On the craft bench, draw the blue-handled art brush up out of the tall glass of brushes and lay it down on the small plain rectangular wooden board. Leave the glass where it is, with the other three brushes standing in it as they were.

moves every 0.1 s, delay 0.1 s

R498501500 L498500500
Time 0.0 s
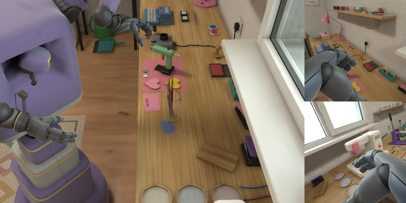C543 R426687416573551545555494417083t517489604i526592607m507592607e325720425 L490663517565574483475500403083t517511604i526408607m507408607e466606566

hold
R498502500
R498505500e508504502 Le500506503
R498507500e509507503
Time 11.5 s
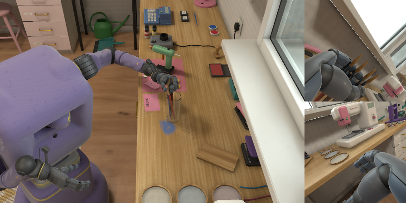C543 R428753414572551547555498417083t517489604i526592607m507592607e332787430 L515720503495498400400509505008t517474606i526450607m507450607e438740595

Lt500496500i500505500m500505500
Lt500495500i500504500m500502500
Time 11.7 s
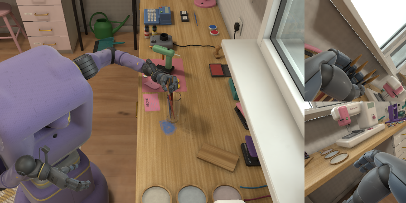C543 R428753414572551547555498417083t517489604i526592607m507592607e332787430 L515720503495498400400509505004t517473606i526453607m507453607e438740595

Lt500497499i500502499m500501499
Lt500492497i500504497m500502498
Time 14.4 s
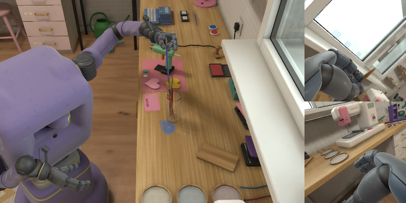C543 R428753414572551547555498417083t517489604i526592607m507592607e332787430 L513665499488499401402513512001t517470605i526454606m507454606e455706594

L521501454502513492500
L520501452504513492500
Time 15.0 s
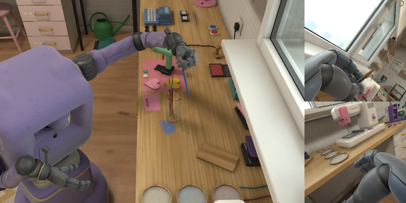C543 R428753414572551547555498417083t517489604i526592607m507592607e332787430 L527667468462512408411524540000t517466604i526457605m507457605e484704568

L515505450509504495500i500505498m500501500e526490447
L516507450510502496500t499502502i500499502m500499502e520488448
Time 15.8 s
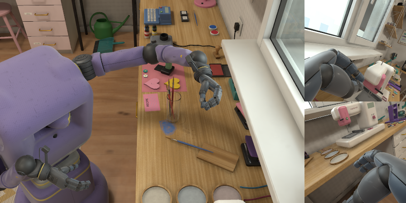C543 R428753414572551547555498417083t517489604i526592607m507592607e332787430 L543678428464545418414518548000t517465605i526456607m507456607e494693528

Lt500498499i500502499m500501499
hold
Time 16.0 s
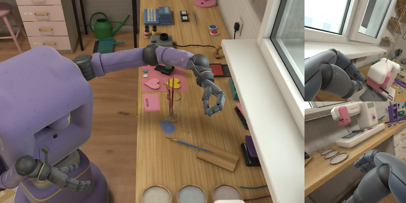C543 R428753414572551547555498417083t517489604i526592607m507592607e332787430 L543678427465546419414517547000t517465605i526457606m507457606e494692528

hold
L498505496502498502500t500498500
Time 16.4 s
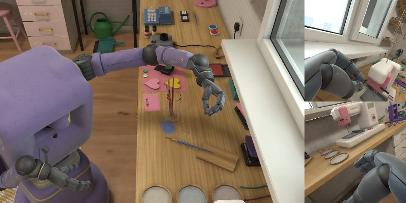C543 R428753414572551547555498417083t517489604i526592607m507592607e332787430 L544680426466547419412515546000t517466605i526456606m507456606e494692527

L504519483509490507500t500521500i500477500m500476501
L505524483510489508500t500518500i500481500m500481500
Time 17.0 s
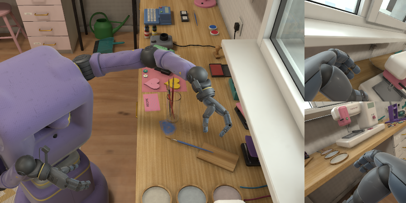C543 R428753414572551547555498417083t517489604i526592607m507592607e332787430 L549695416477559423403492523039t517487606i526433607m507433607e492687515

L503528496510486506500
L503528499510485506500
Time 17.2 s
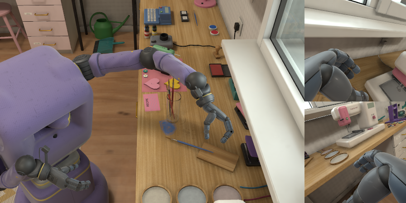C543 R428753414572551547555498417083t517489604i526592607m507592607e332787430 L551701415482564425402486512039t517487606i526432607m507432607e492686512

L502528501510485505500
L501528504509485505500
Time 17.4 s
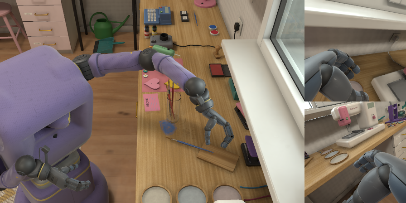C543 R428753414572551547555498417083t517489604i526592607m507592607e332787430 L552707415487569428402481500039t517487606i526432607m507432607e491686508

L501528507509485505500
L500528509510485504500
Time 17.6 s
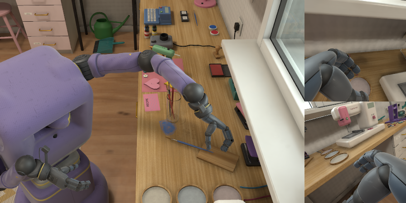C543 R428753414572551547555498417083t517489604i526592607m507592607e332787430 L553713416492573432403478487039t517487606i526432607m507432607e490686506

L498527511510486503500
L497527514510486503500
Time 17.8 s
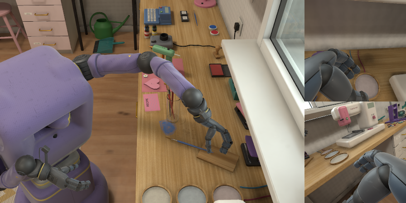C543 R428753414572551547555498417083t517489604i526592607m507592607e332787430 L554719418497578437406476475039t517487606i526432607m507432607e490686504

L497526516510485503500
L496525517511485503500e496505485
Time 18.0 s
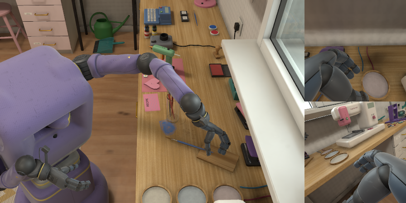C543 R428753414572551547555498417083t517489604i526592607m507592607e332787430 L554725421502582443410476463039t517487606i526432607m507432607e489687503

L494525520511485503500
L493523522511486502500
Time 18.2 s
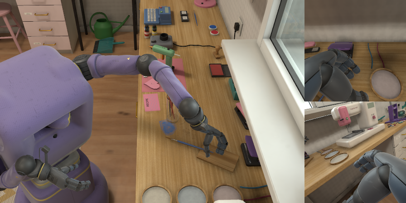C543 R428753414572551547555498417083t517489604i526592607m507592607e332787430 L554731425506586450415478451039t517487606i526432607m507432607e489686501

L493523524511486502500
L491522525512486502500
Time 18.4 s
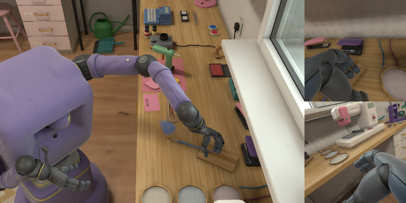C543 R428753414572551547555498417083t517489604i526592607m507592607e332787430 L553736430510590458421481441039t517487606i526432607m507432607e489687500

L489520526512486502500
L488518527512487502500
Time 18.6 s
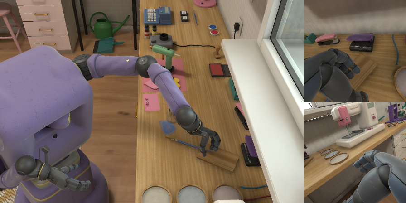C543 R428753414572551547555498417083t517489604i526592607m507592607e332787430 L551741436512594467429485432039t517487606i526432607m507432607e489688500

L487517529513487502500e502513496
L486516530513487502500e503514497
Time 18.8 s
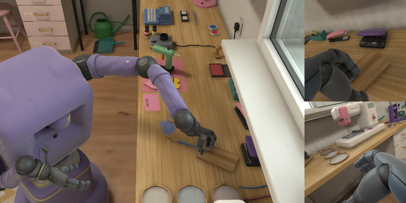C543 R428753414572551547555498417083t517489604i526592607m507592607e332787430 L549744442513596477436491424039t517487606i526432607m507432607e489689500

L485515529513487502500
L484512529512488502500
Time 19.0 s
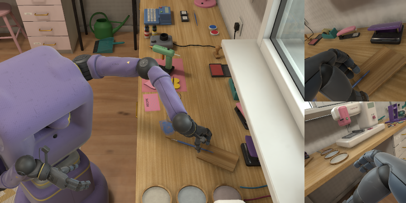C543 R428753414572551547555498417083t517489604i526592607m507592607e332787430 L546748449514598488444498417039t517487606i526432607m507432607e490690500

L485510526511490502500
L488507521509492501500
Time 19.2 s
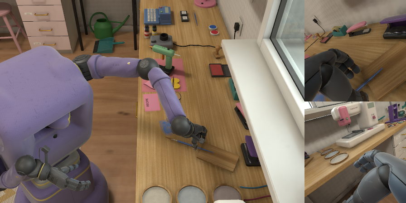C543 R428753414572551547555498417083t517489604i526592607m507592607e332787430 L543750455513599497451504413039t517487606i526432607m507432607e490691501

L491504514507495501500
L494502507
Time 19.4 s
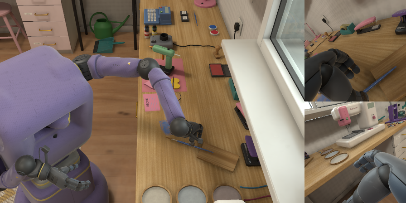C543 R428753414572551547555498417083t517489604i526592607m507592607e332787430 L541752459512599504456509411039t517487606i526432607m507432607e490691501

L496501502501499501500
hold
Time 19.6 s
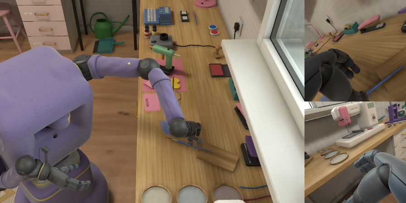C543 R428753414572551547555498417083t517489604i526592607m507592607e332787430 L540752460512599506457511410039t517487606i526432607m507432607e490691501

hold
L498510500500501499500t500493500i500506500m500506500
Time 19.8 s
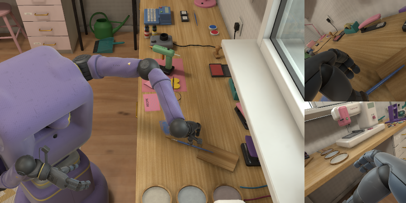C543 R428753414572551547555498417083t517489604i526592607m507592607e332787430 L540752460511599506457510410039t517487606i526432607m507432607e490691501

L498519499
L498523499500501499500
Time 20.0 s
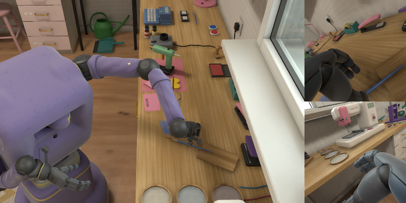C543 R428753414572551547555498417083t517489604i526592607m507592607e332787430 L540755460512599506457511411034t517485606i526435607m507435607e490693500

L498520499t500499500i500501500m500501500
L498516500500501499500t500496499i500504499m500502499
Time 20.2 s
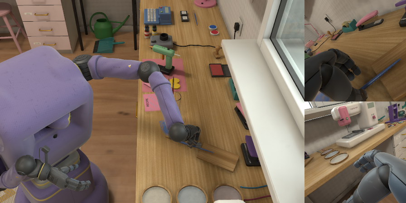C543 R428753414572551547555498417083t517489604i526592607m507592607e332787430 L540760459512599506456511411027t517481606i526438607m507438607e491696500

L498510500t500498500i500503500m500503500
L498506500t500496499i500504499m500502499
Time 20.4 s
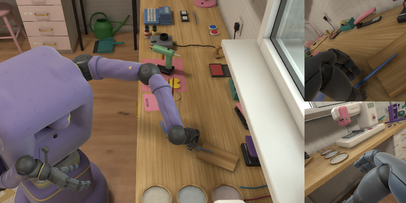C543 R428753414572551547555498417083t517489604i526592607m507592607e332787430 L541763459513599506456511411026t517480605i526439606m507439606e491697499

Lt500501500i500500501m500499500
Lt500496499i500503499m500502499
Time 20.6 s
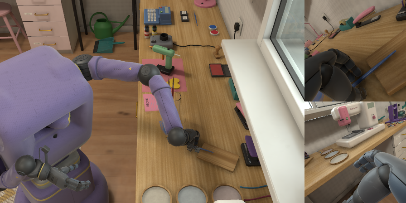C543 R428753414572551547555498417083t517489604i526592607m507592607e332787430 L540764459513599506456511411022t517478605i526441606m507441606e491697499

L498500501500500499500t501492498i500506498m500503499
Lt501490498i500508498m500504499
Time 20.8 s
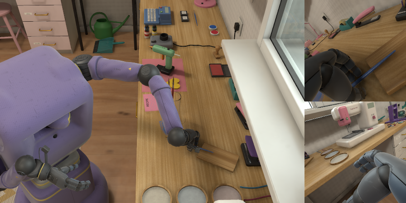C543 R428753414572551547555498417083t517489604i526592607m507592607e332787430 L540764459513599506456511411021t517478605i526441606m507441606e491697499

Lt500502501i500499501m500499501
hold
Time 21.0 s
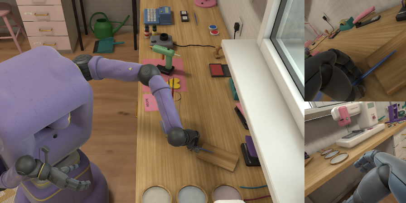C543 R428753414572551547555498417083t517489604i526592607m507592607e332787430 L540764459514599506456512411011t517471604i526445605m507445605e491697499

hold
Lt500498500i500504500m500504500
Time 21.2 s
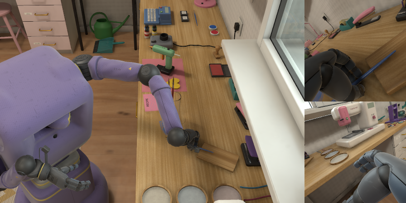C543 R428753414572551547555498417083t517489604i526592607m507592607e332787430 L540764459514599506456512411018t517476605i526442606m507442606e491697499

Lt500496500
Li500505500m500505500
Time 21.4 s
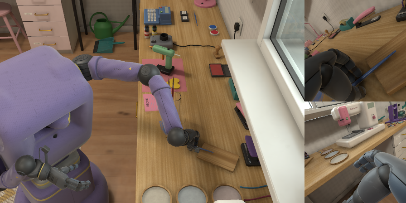C543 R428753414572551547555498417083t517489604i526592607m507592607e332787430 L540764459514599506456512411017t517476605i526444607m507444607e491697499

Lt500497500i500505500m500505500
Lt500497500i500505500m500505500
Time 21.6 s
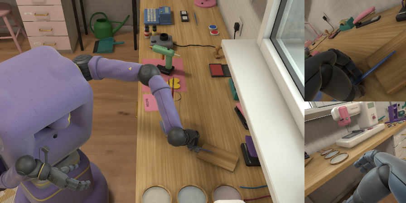C543 R428753414572551547555498417083t517489604i526592607m507592607e332787430 L540764459514599506456512411011t517473605i526447606m507447606e491697499

Lt500497500i500505500m500505500
Lt500497500i500505500m500505500
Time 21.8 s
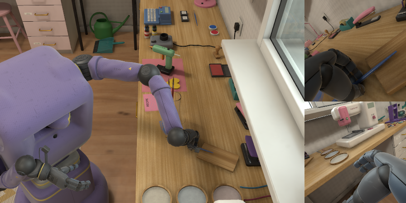C543 R428753414572551547555498417083t517489604i526592607m507592607e332787430 L540764459514599506456512411006t517472605i526450606m507450606e491697499

Lt500501500i500505500m500501500
Lt500498499i500502499m500501499
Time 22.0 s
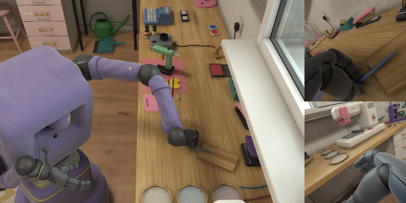C543 R428753414572551547555498417083t517489604i526592607m507592607e332787430 L540764459514599506456512411004t517472606i526451607m507451607e491697499

Lt500491497i500505497m500502498
Lt501485495i500508496m500503498
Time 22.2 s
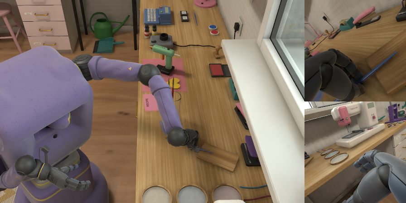C543 R428753414572551547555498417083t517489604i526592607m507592607e332787430 L540764459514599506456512411005t517472605i526452607m507452607e491697499

Lt501485495i500509496m500504498
Li500509496
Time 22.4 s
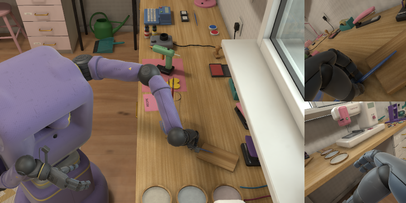C543 R428753414572551547555498417083t517489604i526592607m507592607e332787430 L540764459514599506456512411002t517470605i526452606m507452606e491697499

Lm500505498
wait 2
L498496501
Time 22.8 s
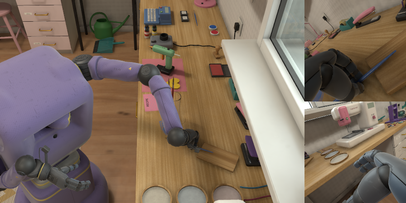C543 R428753414572551547555498417083t517489604i526592607m507592607e332787430 L540764459514599506456512411002t517470605i526452606m507452606e491697499

L498492501
L498490500
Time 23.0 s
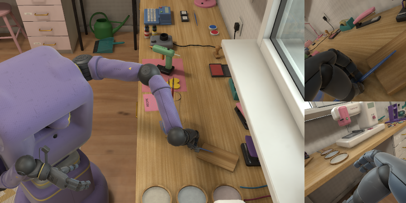C543 R428753414572551547555498417083t517489604i526592607m507592607e332787430 L540762459514599506456512411002t517470605i526452606m507452606e491696500

L498489500
L498484500
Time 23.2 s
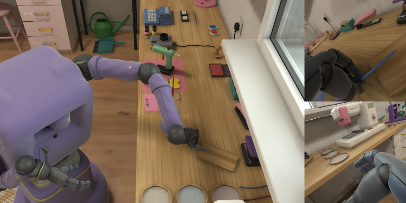C543 R428753414572551547555498417083t517489604i526592607m507592607e332787430 L540760459514599506456512411002t517470605i526452606m507452606e491695500

L498479501
L498480501
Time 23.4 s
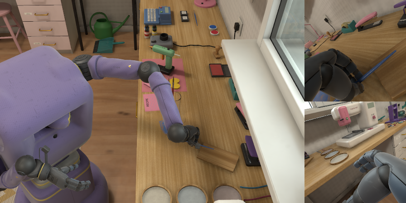C543 R428753414572551547555498417083t517489604i526592607m507592607e332787430 L540755459514599506456512411002t517470605i526452606m507452606e490693501

L498484501
L498492500
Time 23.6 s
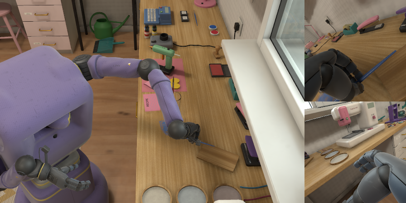C543 R428753414572551547555498417083t517489604i526592607m507592607e332787430 L540752459514599506456511411002t517470605i526452606m507452606e490691501

hold
L498500500
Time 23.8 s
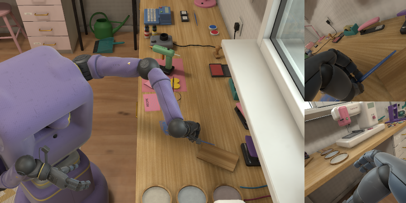C543 R428753414572551547555498417083t517489604i526592607m507592607e332787430 L540751459514599506456512411002t517470605i526452606m507452606e490691501

hold
L498499500500501500500
L501499499501504500500
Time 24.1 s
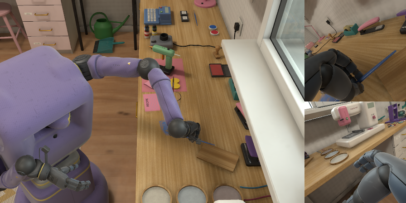C543 R428753414572551547555498417083t517489604i526592607m507592607e332787430 L540751459514599506455512411002t517470605i526452606m507452606e490691501

L505499497502507500500
L510499493503511499500
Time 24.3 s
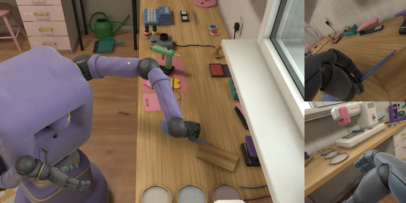C543 R428753414572551547555498417083t517489604i526592607m507592607e332787430 L541751459514599506452512413002t517470605i526452606m507452606e490691501

L513499491504515499500
L516499490505517499500
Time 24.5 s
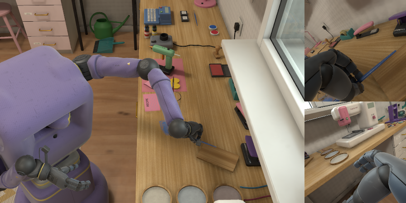C543 R428753414572551547555498417083t517489604i526592607m507592607e332787430 L544751457515599508444515418002t517470605i526452606m507452606e489691499

L518499488505518498500e500515492
L519500486505518498500e499517492
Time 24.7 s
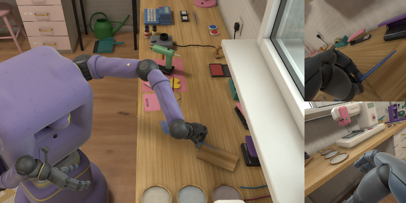C543 R428753414572551547555498417083t517489604i526592607m507592607e332787430 L549750454517598510434518427002t517470605i526452606m507452606e489693498

L520502487505518498500e500519491
L521502485505518497500
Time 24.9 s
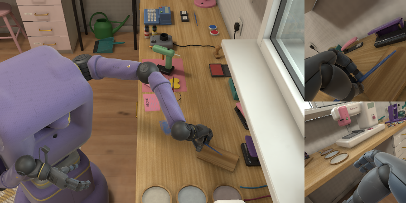C543 R428753414572551547555498417083t517489604i526592607m507592607e332787430 L553750451519598511425522437002t517470605i526452606m507452606e489695497

L522502485505518497500
L521500485505517497500
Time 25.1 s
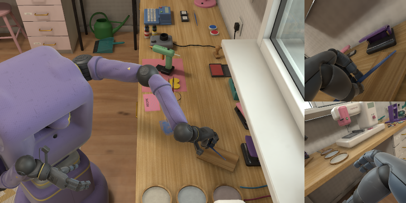C543 R428753414572551547555498417083t517489604i526592607m507592607e332787430 L559751448522597512418525449002t517470605i526452606m507452606e489698495

L519500486504515497500
L515501489503511497500
